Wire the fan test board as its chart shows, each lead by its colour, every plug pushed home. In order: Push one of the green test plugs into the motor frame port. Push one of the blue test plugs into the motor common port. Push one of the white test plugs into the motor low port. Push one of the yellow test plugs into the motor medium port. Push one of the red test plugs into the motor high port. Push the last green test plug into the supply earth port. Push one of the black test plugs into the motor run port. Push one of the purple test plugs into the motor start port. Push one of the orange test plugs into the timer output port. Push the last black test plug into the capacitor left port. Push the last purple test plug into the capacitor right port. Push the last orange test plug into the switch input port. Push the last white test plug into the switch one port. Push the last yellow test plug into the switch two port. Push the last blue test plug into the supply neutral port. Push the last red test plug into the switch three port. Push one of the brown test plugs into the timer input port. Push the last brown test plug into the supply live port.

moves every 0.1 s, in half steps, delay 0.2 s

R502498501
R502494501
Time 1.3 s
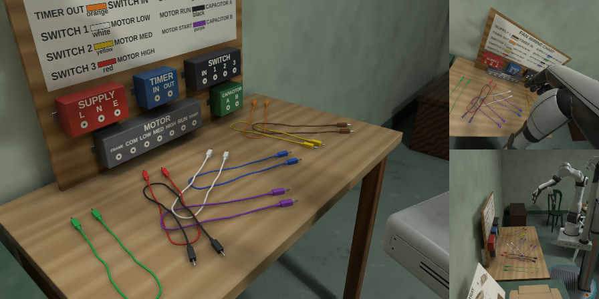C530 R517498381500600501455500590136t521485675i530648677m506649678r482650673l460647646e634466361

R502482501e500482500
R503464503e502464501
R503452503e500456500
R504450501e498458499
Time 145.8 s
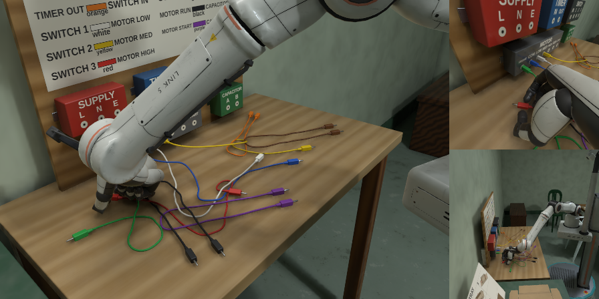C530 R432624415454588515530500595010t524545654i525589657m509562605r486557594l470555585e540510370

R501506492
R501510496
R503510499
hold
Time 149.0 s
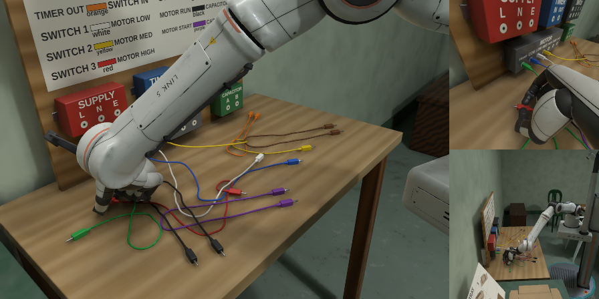C530 R432625413454588515530500595000t525551655i526579657m509564588r486561579l469560571e540510370

R503466499
R513458494499502502500
R527450490497506501500
R545438492497508503500t501512495i502488494m500500501r500501501l501500501
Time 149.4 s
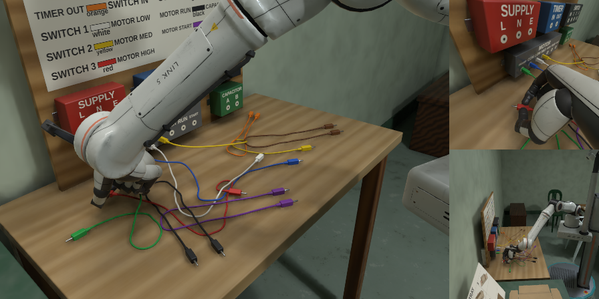C530 R433618412453587515531501595000t525551655i526579657m509564588r486561578l469560571e542505369

R559434499496512505500t502514494i503486493
R571448522494514506500t502516492i503484491
R577464546492518506500t502518491i504482489
R580482563491520507500t502520490i504481488
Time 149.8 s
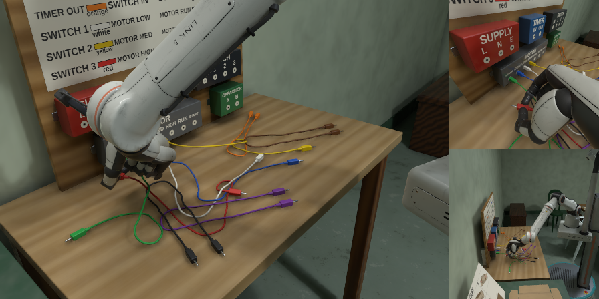C530 R444606413450585515538505592000t525551655i526579657m509564589r486562580l469560572e550489370

R576490573491520507500t503522489i505479487
R571498577493520508500t502520490i504480488r499500499
R565498582493520508500t502521489
R555500587493520508500t502517491i504483490
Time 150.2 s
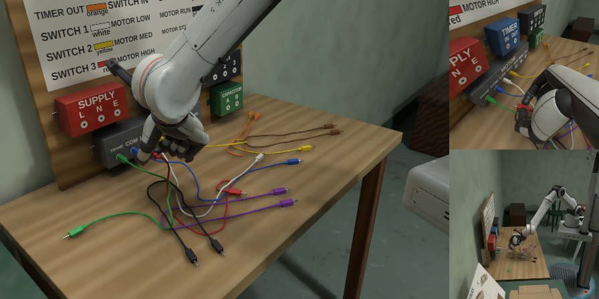C530 R461603430447583517551515584000t525552655i526579657m509564589r486561579l469560572e557479377

R545498592492520510500t501512494i502487493m500500499r500501498l500500499
R531500593494518511500t501511495i503488494r500501499
R521500592494516511500t501513493i503486492l501500500
R516498584494516511500t501516493i502484491m500500501l501500501
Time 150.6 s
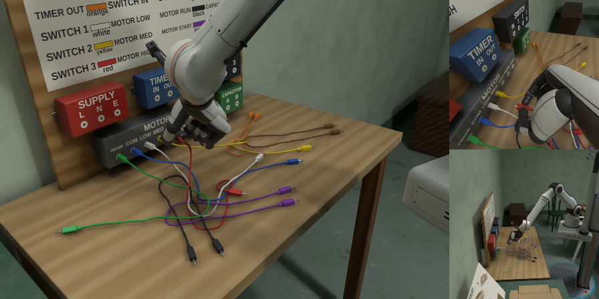C530 R469603448443580520560524577000t525552655i527579657m509564588r486562578l468560571e561477386

R510500569497514509500t501518491i502482489
R499518546t502520490i504481488r500499500
R489538526501502503500t503522488i504479486
R487542514
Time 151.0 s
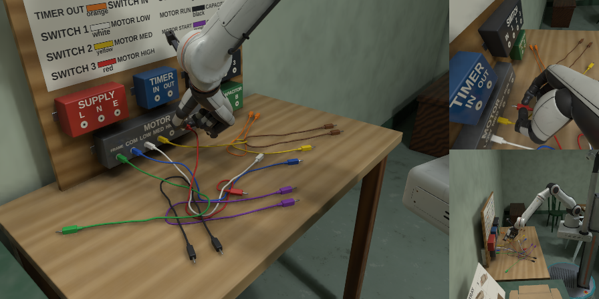C530 R469605463440577522565530570000t525552655i529579657m509565589r486562579l469560572e561480394

R491534507
R494522504
R499516502t503520490i504480488
Rt502515492i503484491m500500499r500501499
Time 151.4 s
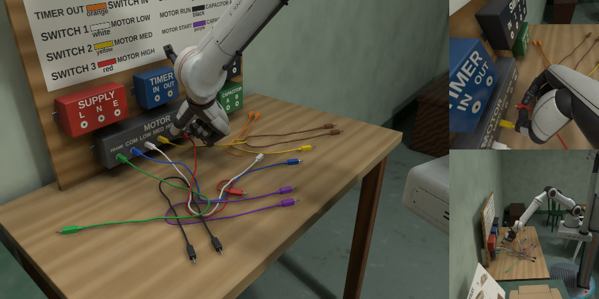C530 R467613466440577523565530570000t524552655i526579657m509565589r486561579l469560572e557487396

Rt502511495i503488494m500500498r500501498l500501499
Rt502510495i502489494m500500499r500501499
Rt501510495l501500500
Rm500500501r500500501l501499501
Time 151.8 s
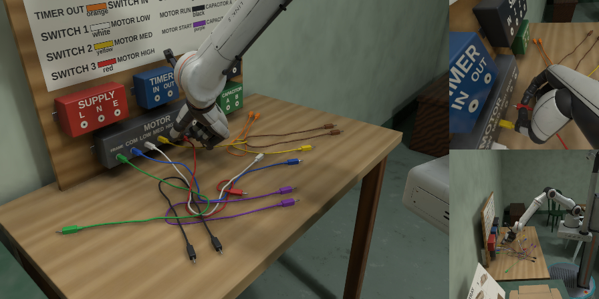C530 R467614466440577523565530570000t525552655i527579658m509565587r486562578l468560571e556488397

hold
hold
hold
hold
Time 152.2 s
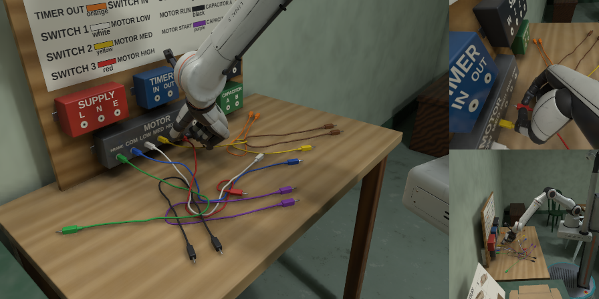C530 R467614466440577523565530570000t525551655i526579657m509565588r486562579l469559572e556488397

R499496502494502494500
R496496505487504487500
R494494506484504484500t501512495i502488494
R494496504486504485500t501514493i502486492
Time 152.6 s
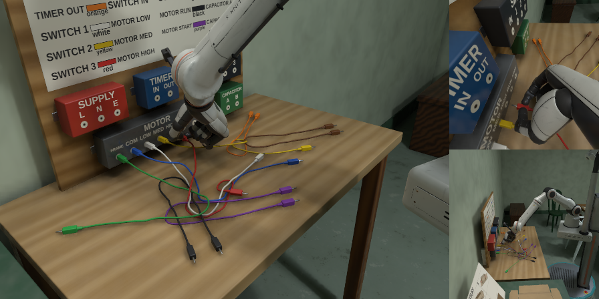C530 R466614467444580521567530568000t525551655i526579657m509565588r486562579l469559572e556489397

R494496504491502490500t502516492i503484491
R494498506t502518491i504483490
R495496509t502520490i504481488
R496498507t501516492i503484491r499500499
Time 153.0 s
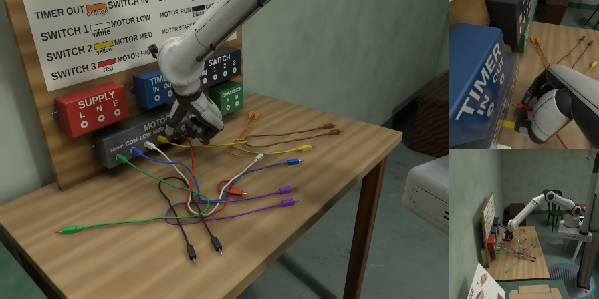C530 R465614468451586516571529564000t525552655i526579657m509565588r486562579l469559572e554493399

Rt501511495i502488494m500500499r499500498l500501499
R502498501t501510495i502489494r500500499
R502500501m501500500l501500500
Rm500500501r500500501l501499501
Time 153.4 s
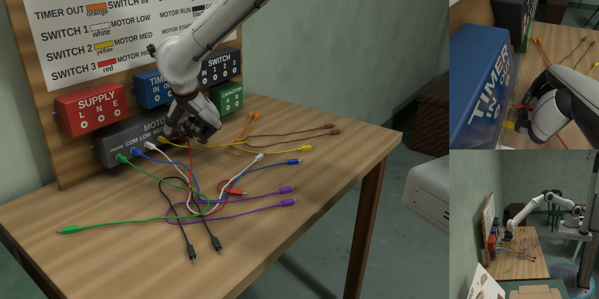C530 R464614469451586516571529564000t525551655i526579657m509565587r485562578l468560571e554494400

hold
R502498501
R499496502
R497494503
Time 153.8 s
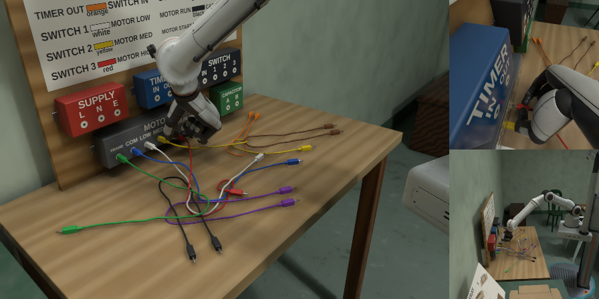C530 R464615469451585516571529565000t525551655i526579657m509565588r486562579l468559572e554494400

Rt501512495
Rt501514494i503487493
Rt501516492i503485491
Rt502518491i504483490
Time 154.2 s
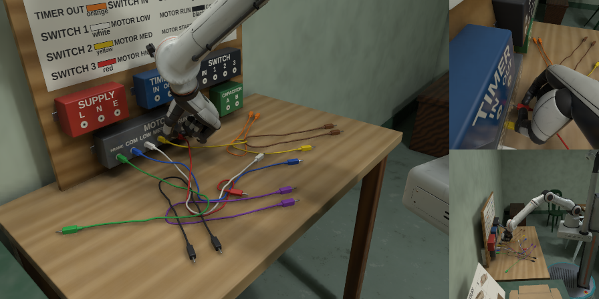C530 R463614469451585516571529564000t525551655i526579657m509565588r486562579l468559572e553495400

Rt503521489i504480487
R498496499t503522489i505479487
R496496501
R493494502
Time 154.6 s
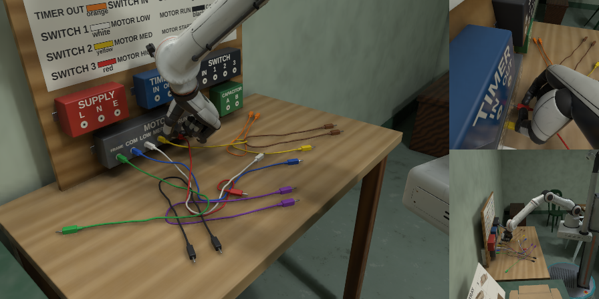C530 R463614469451585516571529564000t525552655i526579657m509565588r486562579l468559572e553495400

R492494504
R493494502
R491494501
R489494502
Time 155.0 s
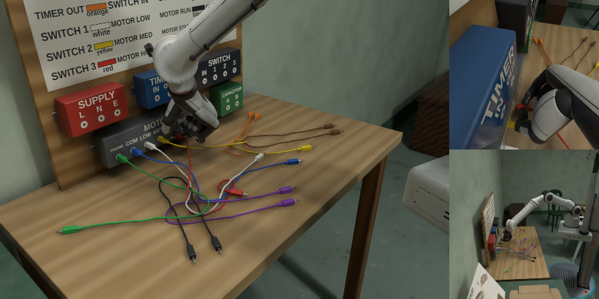C530 R462614470451586516571529564000t525552655i526579657m509565588r486562579l468559572e553496400

R489494502
R488494504
R487494506
R487494506
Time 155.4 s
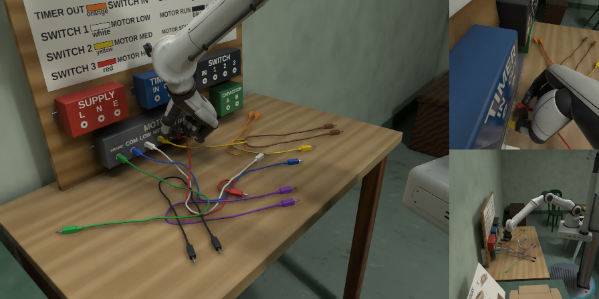C530 R462614470451586516571529564000t524553655i526580658m509565588r486562579l468559572e553497400

R487494506
R487494508
R485494507
hold
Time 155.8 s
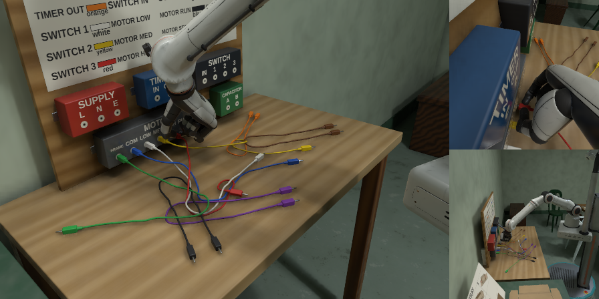C530 R461614471451586516571529564000t522553654i526580658m509565588r486562579l468559572e552497400

R488494504
hold
hold
R499496502t504515492i504483490
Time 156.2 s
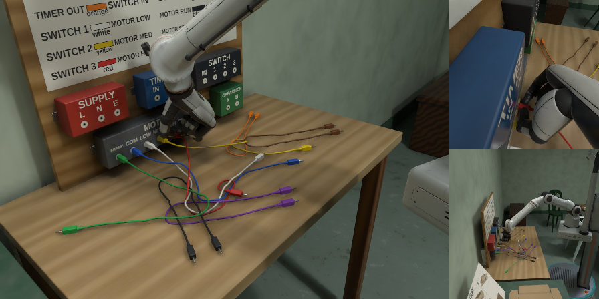C530 R461614471451586516571529564000t522553654i526580658m509565588r486562579l468559572e552498401

R504498501t501505498i501494497
R504498501t499499500i499500500
Rt499498500i497502500
Rt500498500i499502500
Rt500498500i499502500
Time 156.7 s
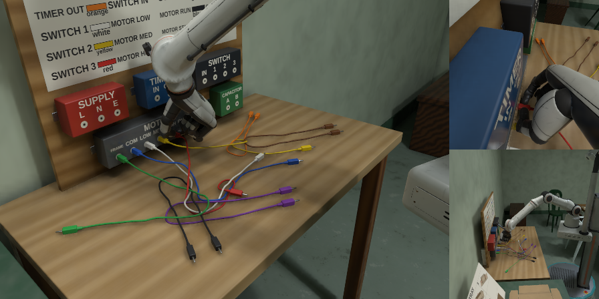C530 R461614472450585516571529564000t522552654i526581658m509565588r486562579l468559572e552497401

Rt501494501i499507500m500499503r500499502l500499502
R503496499t502492500i499507499m500498509r500500505l502496504
R505490498t502495500m500497510r500498505l501499506
R510484495m500499510r500497509l502497506
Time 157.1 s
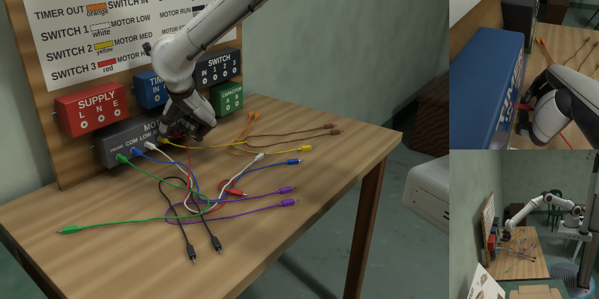C530 R461614472451585516571529564010t523544655i525589657m509563595r486561583l469557575e552497401

R521476488t501501500m500500507r500498506l501499507
R528472480m500500503r500501504l501499506
R531472477m500500503r500500503
R531478479l500500502
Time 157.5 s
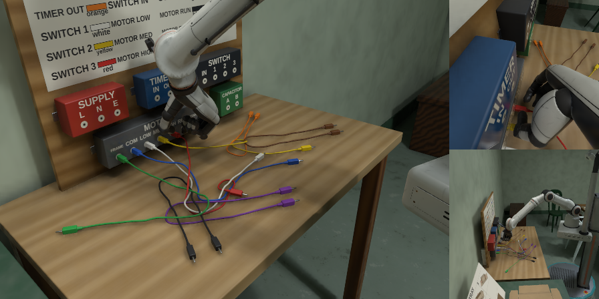C530 R464610469450585516571529565010t524544654i525590657m509562603r486559590l470555582e555491399

R519486488r500499502
Rr500499502
hold
Rm500500501
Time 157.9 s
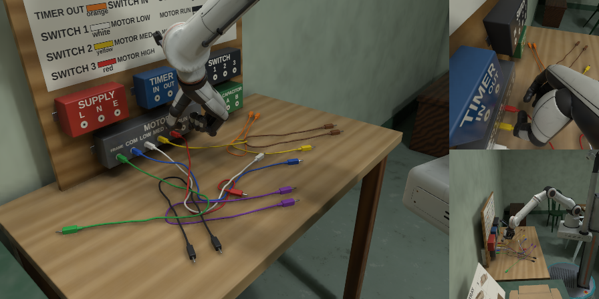C530 R468607466450585516571529565010t524544654i525590657m509561605r486558593l469555584e558486397

R501498496
R494494481503494499500
R483492464504486499500
R474490447507480498500
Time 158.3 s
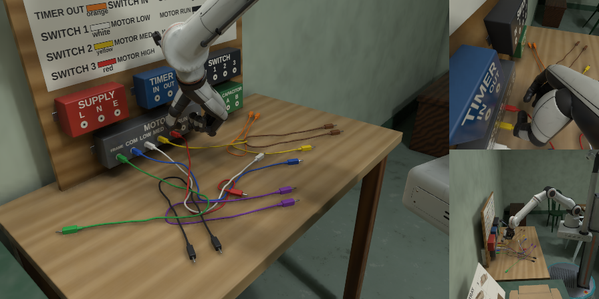C530 R468607465451585516570528566010t524544654i525590657m509561605r486557594l469555584e558486397

R467494436507476498500
R460496425509472499500
R456498419509468499500
R455498415509466499500
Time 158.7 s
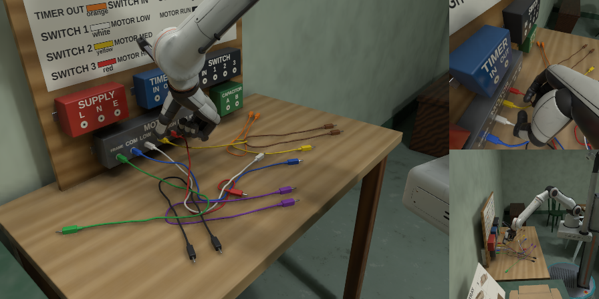C530 R460606451449585511557523579010t524544654i525590657m509561605r486557594l469555584e556484390

R455498415509466499500
R459500416509468499500
R458502418508468501500
R458502418508468501500
